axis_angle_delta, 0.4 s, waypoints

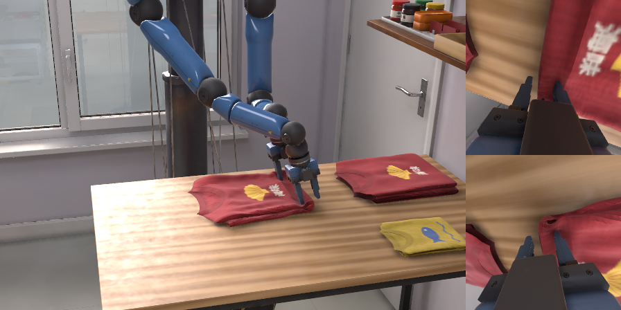R 626 118 34, 10 24 -96, -15 -95 -26, 44. L 445 145 33, 7 21 -97, -15 -96 -22, 44. Base. Camera 2157 -887 944, -83 40 -39, 43 90 1

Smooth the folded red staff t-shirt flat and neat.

right position: 0.1 0.8 -0.1
left position: 0.0 0.6 0.0
base: 0.0 0.0 0.0
